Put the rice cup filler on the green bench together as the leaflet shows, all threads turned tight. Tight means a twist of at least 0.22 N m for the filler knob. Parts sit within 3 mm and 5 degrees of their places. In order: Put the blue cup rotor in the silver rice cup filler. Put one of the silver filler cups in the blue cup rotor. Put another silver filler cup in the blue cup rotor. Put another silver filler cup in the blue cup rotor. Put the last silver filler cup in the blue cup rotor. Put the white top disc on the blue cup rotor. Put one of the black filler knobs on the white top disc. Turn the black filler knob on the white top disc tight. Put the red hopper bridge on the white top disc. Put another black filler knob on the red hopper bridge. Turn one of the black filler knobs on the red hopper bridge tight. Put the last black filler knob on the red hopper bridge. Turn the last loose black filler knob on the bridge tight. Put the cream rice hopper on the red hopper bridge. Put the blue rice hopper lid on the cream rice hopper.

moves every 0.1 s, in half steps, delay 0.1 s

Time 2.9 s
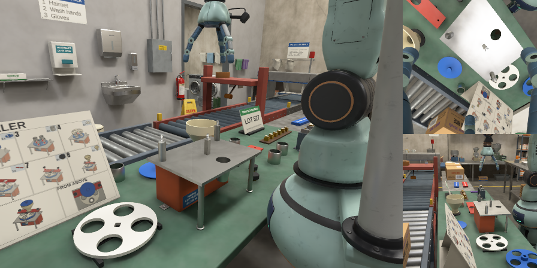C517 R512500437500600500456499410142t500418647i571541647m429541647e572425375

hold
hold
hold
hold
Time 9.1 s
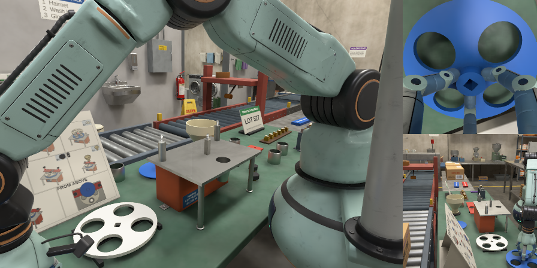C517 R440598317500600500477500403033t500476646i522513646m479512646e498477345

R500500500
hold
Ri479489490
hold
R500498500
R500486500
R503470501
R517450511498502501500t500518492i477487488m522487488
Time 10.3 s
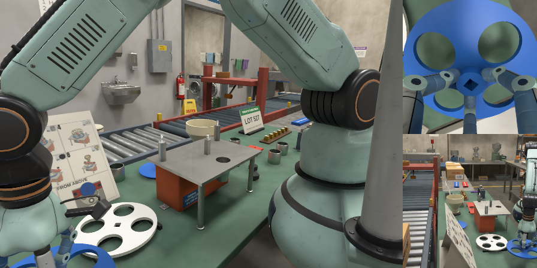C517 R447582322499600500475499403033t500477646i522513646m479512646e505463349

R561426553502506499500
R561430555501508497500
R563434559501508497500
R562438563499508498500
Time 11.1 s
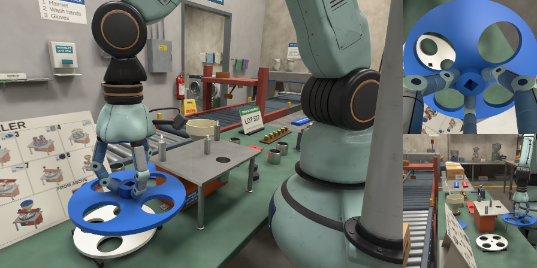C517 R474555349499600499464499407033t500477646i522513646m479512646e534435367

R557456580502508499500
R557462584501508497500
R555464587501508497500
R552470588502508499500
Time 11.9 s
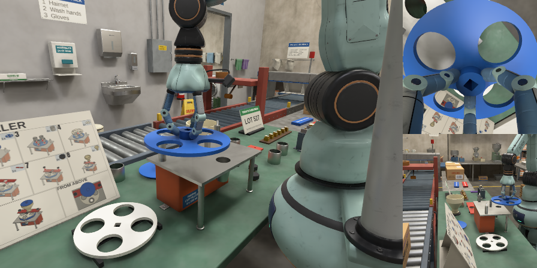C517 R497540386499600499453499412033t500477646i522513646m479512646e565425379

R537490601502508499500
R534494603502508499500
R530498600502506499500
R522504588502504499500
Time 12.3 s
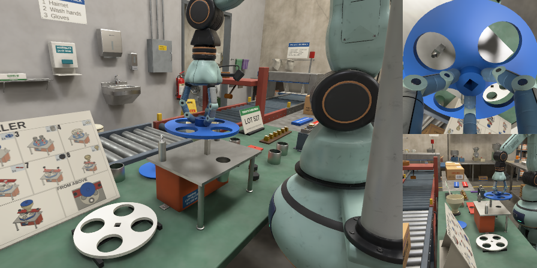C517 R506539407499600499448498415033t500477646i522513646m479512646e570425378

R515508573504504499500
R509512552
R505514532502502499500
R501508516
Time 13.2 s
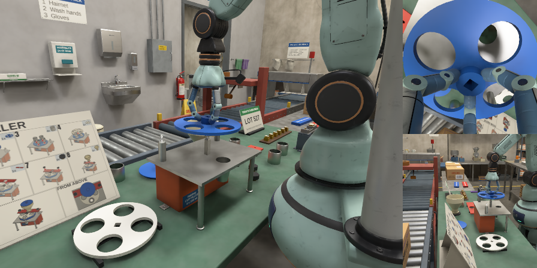C517 R509542422499600500446500416033t500477646i522513646m479512646e565426382

R501518502
R500520500502502499500
R502520499
R500520500
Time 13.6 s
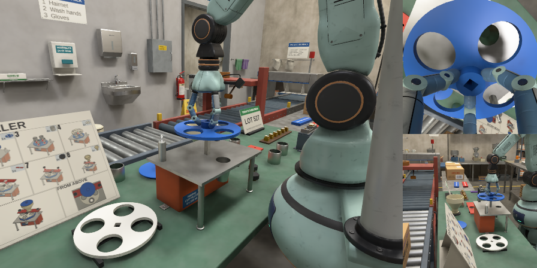C517 R509546422501600501443501418033t500477646i522513646m479512646e562426383

R500520500i471485482m527485483
R500524500
R500526500
R498528501
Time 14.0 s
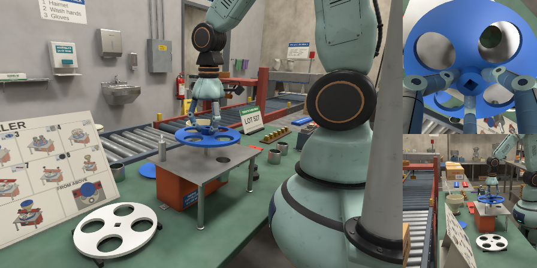C517 R509551422501600501443501418033t500477646i522513646m479512646e559427386

R498528501
R498526501
R498522501
R498516501
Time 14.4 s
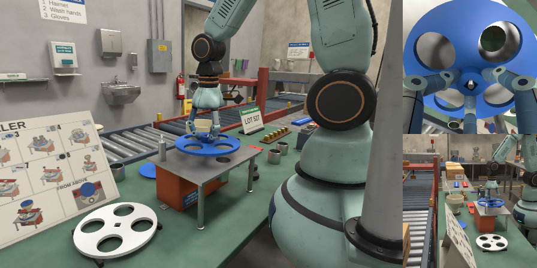C517 R509557422501600501443502418033t500477646i522513646m479512646e554428388

R498512501
R498510501
hold
hold
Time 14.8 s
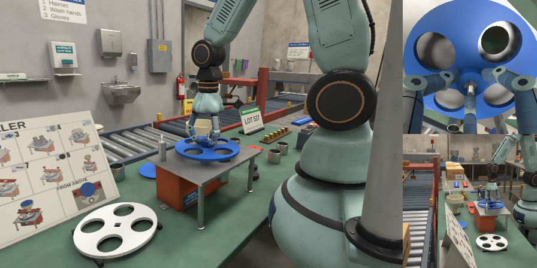C517 R509560422501600501443502418032t500477646i522513646m480512645e552429390

Rt500517492i477489488m521488489
Rt500506498i492496497m507496497
Rt500499500i501500500m499500500
Rt500497500i502501500m497501500
Rt500495500i504502500m496502500
Rt500482500i514508500m484509500
Rt500474500i524514499m479512501
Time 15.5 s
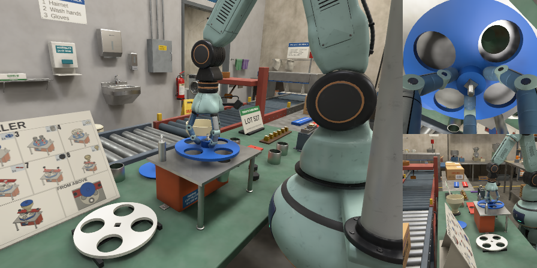C517 R509560422501600501443502418041t500472646i526515646m476514646e552429390

Rt500479500i518510500
Rt500490500i509505500
R500498500
R500488500
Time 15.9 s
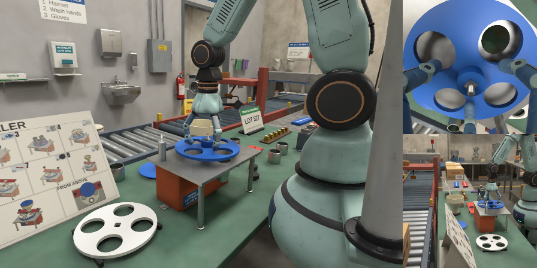C517 R509560422501600501443502418085t500449646i545526646m457525647e552429390

R498474501
R483462506498500501500
R461458516
R433470527498502501500
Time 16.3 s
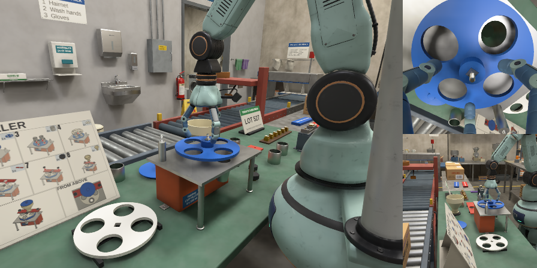C517 R507554423501600501443501418085t500449646i544526646m456525647e555428388

R412488533498504501500
R402502536497504503500
R401508539
R405510537497504503500
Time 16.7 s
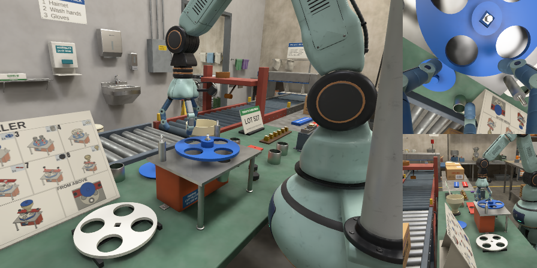C517 R488552431500600499441499419085t500449646i544526646m456525647e545432394

R404514535497504503500
R402518536498504505500
R405520537498504505500
R405520537498504505500
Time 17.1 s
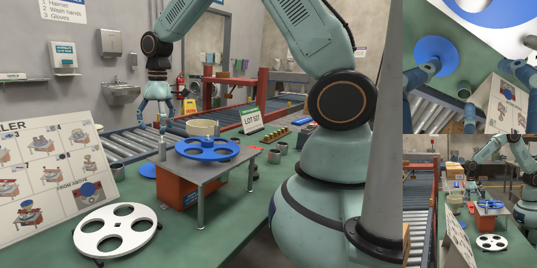C517 R467555439498600496439496421085t500449646i544526646m456525647e530441402

R405522537499504504500
R407526537499504504500
R406530535498504505500
R408536534
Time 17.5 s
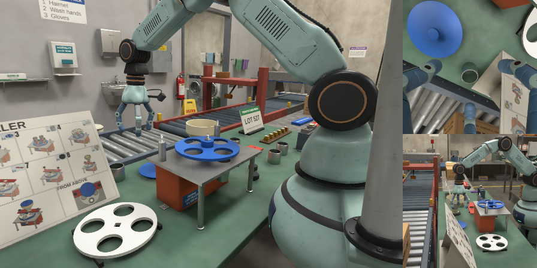C517 R446560447496600495437493423085t500449646i544526646m456525647e516455409

R416546531499502503500
R446568516
R475588502501502504500
R489584491
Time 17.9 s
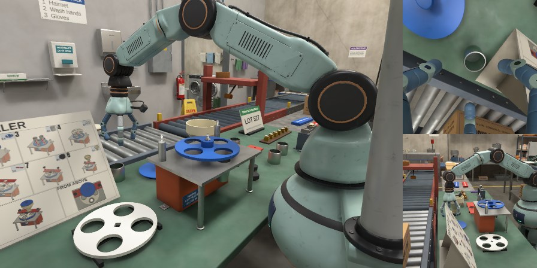C517 R431572452496600493436492424085t500449646i544526646m456525647e504474415

R489568487
R490546489
R492530490
R496514495
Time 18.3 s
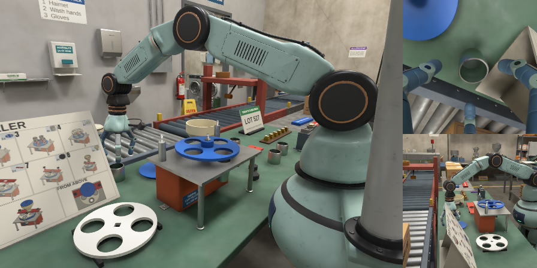C517 R429585450494600494436492424085t500449646i544526646m456525647e500482416

hold
hold
R497508497t500505500i496497500m504497500
R494518496
R494526494t500505500i496497500m504498500
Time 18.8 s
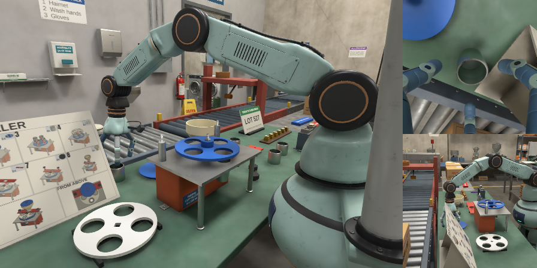C517 R429587449494600494436492424084t500450646i544525646m457525647e499484415

R494528496498500501500t500505500i496498500m504498500
R497530497t500505500i496498500m504498500
R500528500500500500500t500505500i496498500m504498500
R500522500t500505500i496498500m504498500
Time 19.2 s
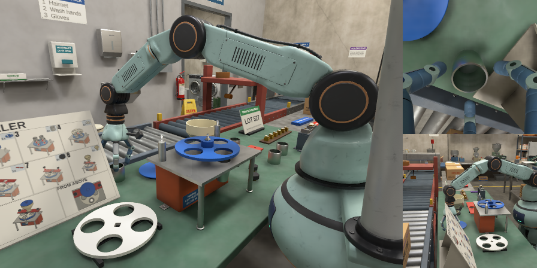C517 R428593448494600493436491424072t500457647i539522646m462522647e498488416

R500516500t500505500i496498500m504498500
Rt500505500i496498500m504497500
R500502500t500505500i496498500m504497500
Rt500505500i496498500m505497500
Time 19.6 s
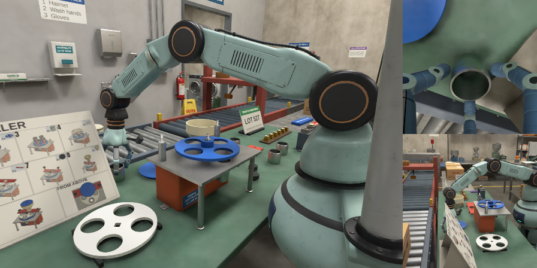C517 R428597448494600493436491424062t500463647i534520647m466520647e497490416

Rt500505500i496498500m505498500
Rt500505500i496498500m505498500
Rt500499500i500499500m505497500
Rt500504499i495497499m505497499
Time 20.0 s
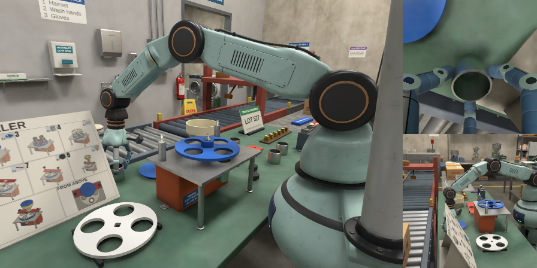C517 R428597448494600493436491424053t500467647i532518647m471517647e497490416

Rt500508497i489494496m510494496
R503498501t500513496i484492495m514492495
R504488505i485492495m513492495
R508472510
R514450516
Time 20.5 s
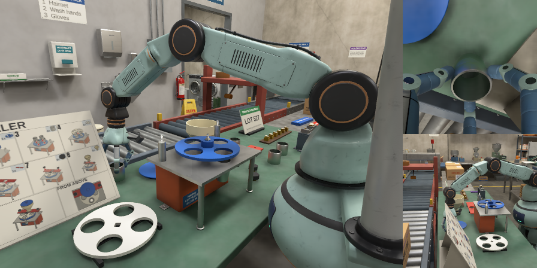C517 R428595448494600493436491424050t500468646i530518646m472516647e497489416

R517430519
R516412516i487490495
R516400509
R529402498500506500500
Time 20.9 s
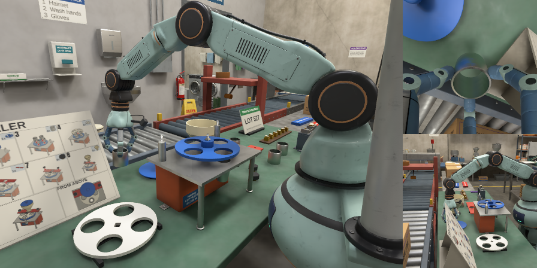C517 R431579452494600493436491424050t500468646i530519646m472516646e502480416

R551410489499512498500
R567422481499516498500
R577432478500520500500i488489495m512494495
R584442475499522498500
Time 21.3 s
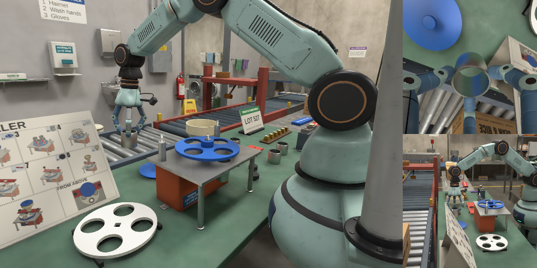C517 R443561449493600494429491431050t500468646i530519646m472516646e512462412

R588452474499524498500
R595460474499526498500
R598466472499524498500
R600472472499524498500
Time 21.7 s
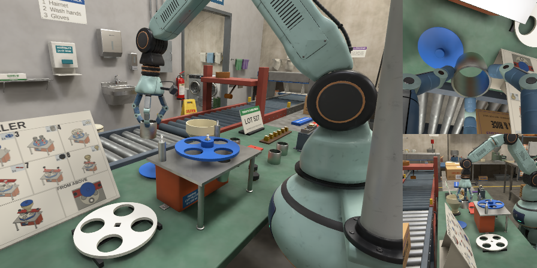C517 R463550443492600496417491445050t500468646i531518646m473516646e527444405

R600480472499524498500
R600488470499524498500
R596496471497520499500m510493497
R583504476497516499500
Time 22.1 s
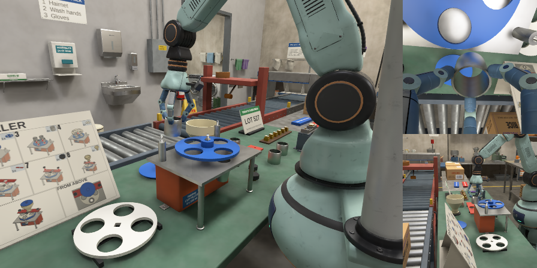C517 R484547437491600497409491460050t500468646i531518646m473516646e544433397

R566510481499514498500
R542514487
R523516494499504498500
R512512498499504498500i486489495
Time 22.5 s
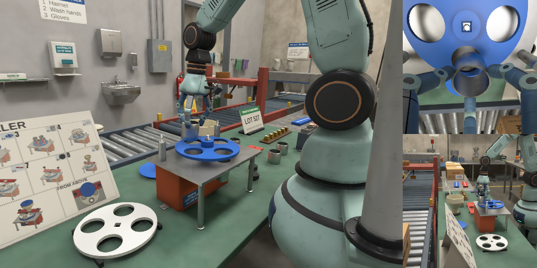C517 R497549433491600498406491468050t500468646i531518646m473516646e552429392

R504504499
hold
hold
hold
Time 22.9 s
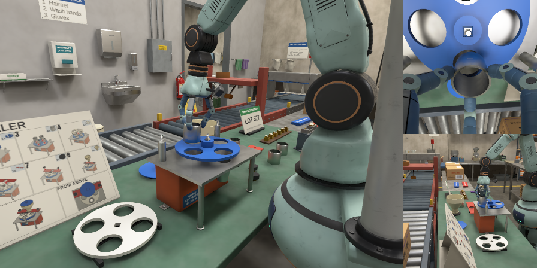C517 R498550432491600498405491469050t500468646i531518646m473516646e552429392

R499500503501500497500
R498498505502500495500
R499502503502500495500
R500508500
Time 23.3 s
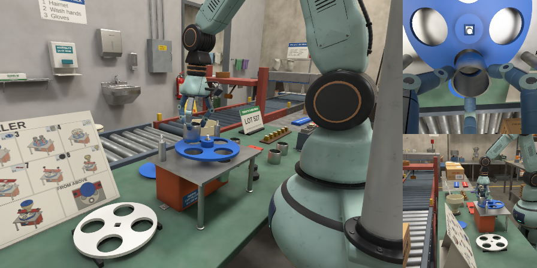C517 R497550433494600499405494469050t500468646i531518646m473516646e552430392

R500512500
R500512500
R500512500
R498514501i487489495m509494497
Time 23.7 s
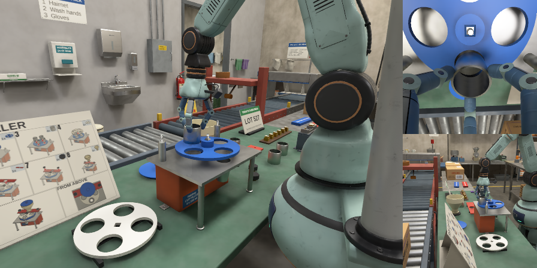C517 R498552433494600499405494469050t500468646i531517646m474516646e550430393

R498498501
hold
hold
hold
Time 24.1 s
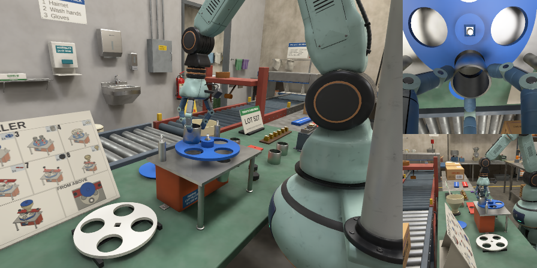C517 R498552433495600499405495469050t500467646i531517646m473515646e550430393

hold
Rt501512496m508494497
R500496500
R500488500
R500484500
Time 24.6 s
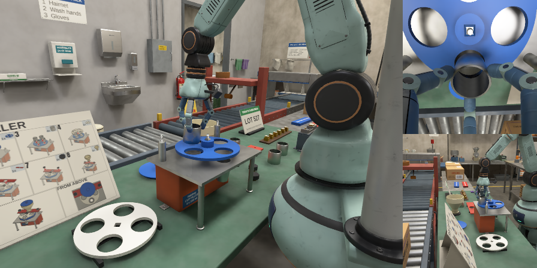C517 R498551433495600499405494469050t500467646i531517646m473515646e551430393

hold
hold
Rt501512496i486490495m507494498
hold
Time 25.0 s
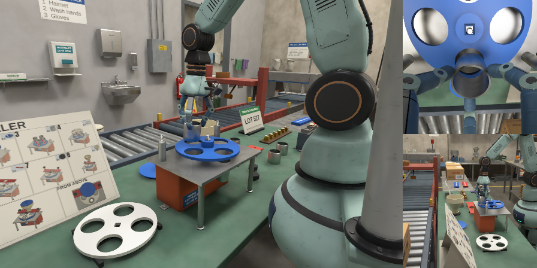C517 R498549433494600499405494469050t500467646i531517646m473515646e552430392

R500500500499500496500
R500500500497500492500
R500502500498500488500t501512496i486488495
R499502498499500490500
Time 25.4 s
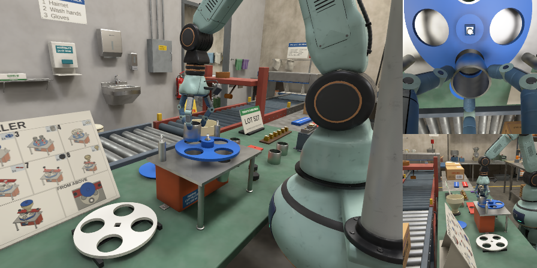C517 R498549433497600498405497469050t500468646i530518646m472515646e551430393

R500502500497500492500
R502504499t501512496i488489495
R500504500
R500504500
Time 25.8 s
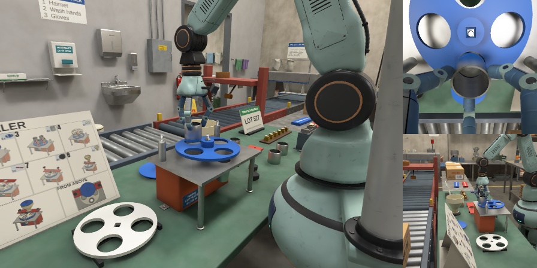C517 R498550433503600496405502469050t500468646i530518646m472515646e548431394

R500508500
R500510500
R500510500t501512496i488488495m508495497
R500510500
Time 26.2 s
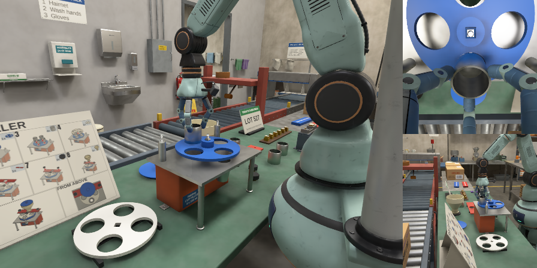C517 R498552433503600496405502469050t500468646i530518646m472515646e547432395

R500512500
R500512500
R500512500
R500510500
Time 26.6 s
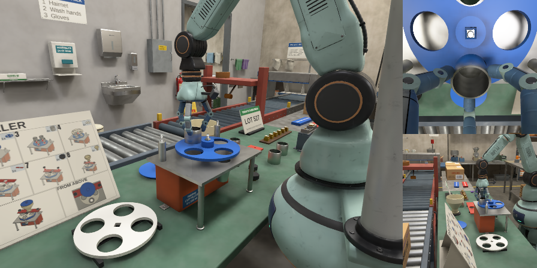C517 R498554433503600496405502469050t500468646i530517646m472515646e546432396

R500510500
R500510500
R500510500
R500510500
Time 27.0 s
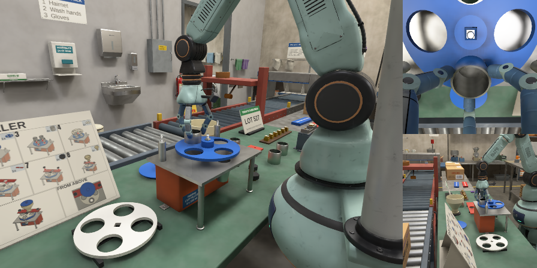C517 R498557433503600496405502469050t500468646i530517646m472515646e544433397

R500508500
hold
hold
Rt500507498i493493498m504498499
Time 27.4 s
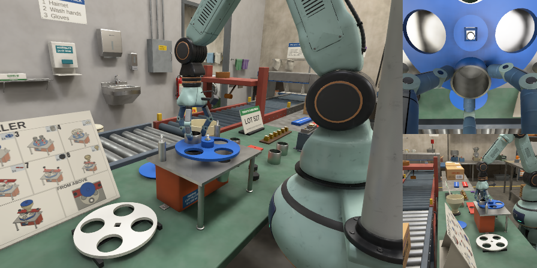C517 R498558433503600496405502469051t500467646i531517646m472515646e544433397

R500500500t500501500i499499500m501500500
Rt500498500i502501500m498501500
Rt500496500i503502500m497502500
Rt500490500i508504500m491505500
R500498500t500482500i515509500m484509500
R500486500t500486500i510506500m487508500
R501472502t500492500i506504500
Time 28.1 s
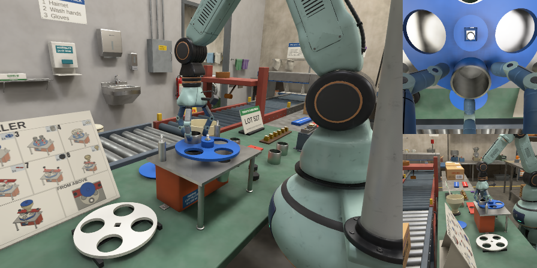C517 R498558433503600496405502469069t500457647i538521646m465520646e544433397

R507454514500498500500
R515440531500496500500
R528444556500492500500
R538460580500490500500
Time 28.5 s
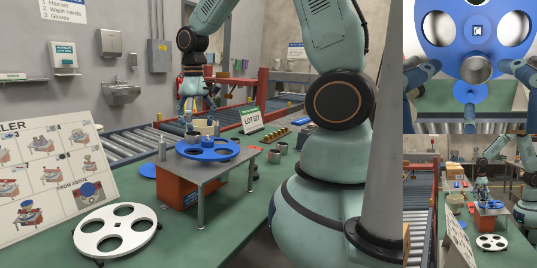C517 R499548436503600496405501468085t500449647i544525646m456525646e549431395

R545474594500490500500
R546486596502488499500
R546496596502486499500
R546502596502486499500
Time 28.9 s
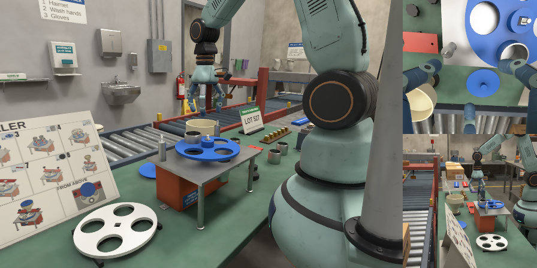C517 R509542455502600497408501460085t500449647i544525646m456525646e552431399

R547508598502486499500
R547512598502486499500
R546516596502486499500
R546520596503486501500
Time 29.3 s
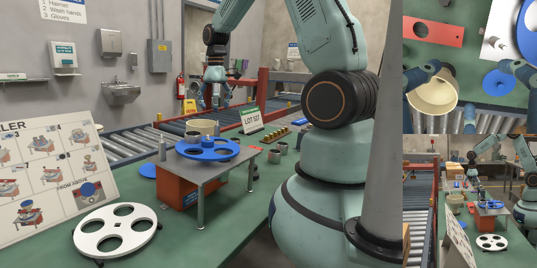C517 R519543476502600497413500451085t500449647i544525646m456525646e551436411

R545526594503486501500
R543530593503486501500
R543536593503484501500
R542542591502484499500
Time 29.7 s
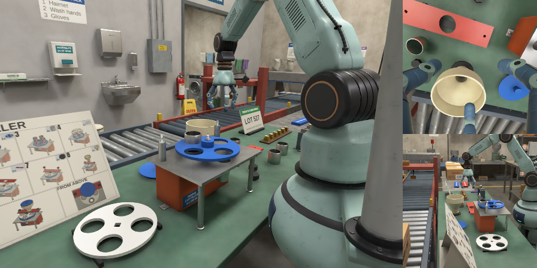C517 R529548496501600497419500442085t500449647i544525646m456525646e552443425

R541548587502486499500
R538554584503486501500
R536560581504488501500
R535570577504488501500
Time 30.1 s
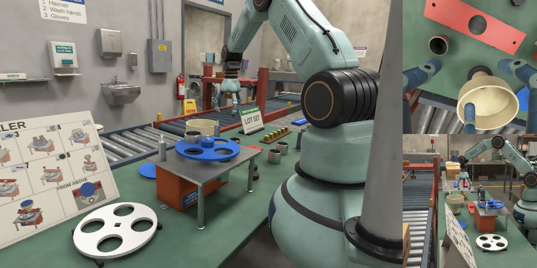C517 R538558515501600498426499433085t500449647i544525646m456525646e554455441

R529580566503488501500
R525586553503488501500
R517580536503490501500
R508570523503492501500
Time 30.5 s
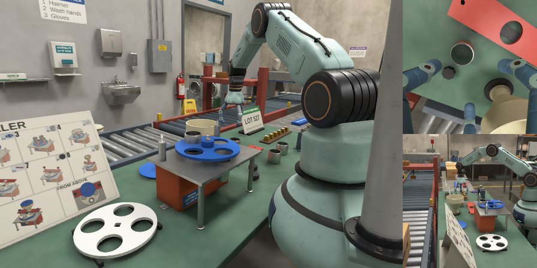C517 R545574530500600499432499426085t500449647i544525646m456525646e557472454

R501556510
R501538504502498499500
R501518502502498499500
hold
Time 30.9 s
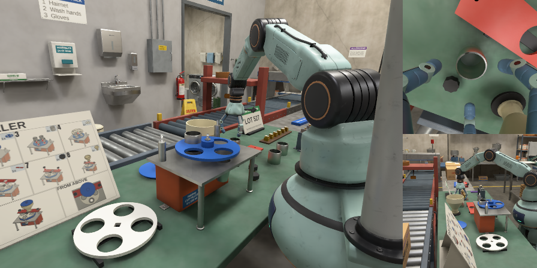C517 R547586533500600499435500424085t500449647i544525646m456525646e557480458

hold
hold
R503508497t500505500i495498500m505498500
R507518495
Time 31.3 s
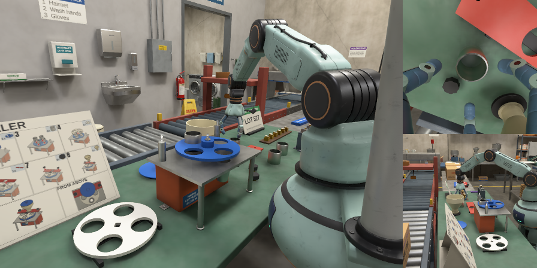C517 R547587533500600500436500423085t500449647i544525646m456525646e557480458

R507526495t500505500i496497500
R507528495t500505500i496497500m504497500
R504530499t500505500i496497500m504497500
R502528499t500505500i496498500
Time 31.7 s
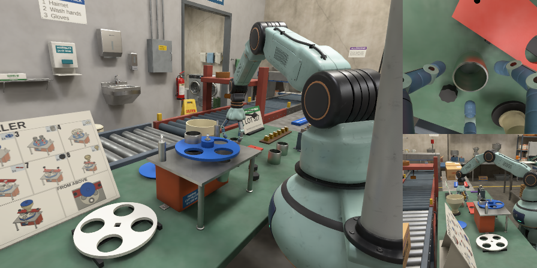C517 R548592532500600500436500423073t500455647i539522646m462522646e557482459

R500522500t500505500i496498500m504498500
R500514500t500505500i496498500m504498500
Rt500505500i496498500m504498500
R500502500t500505500i496498500m504498500
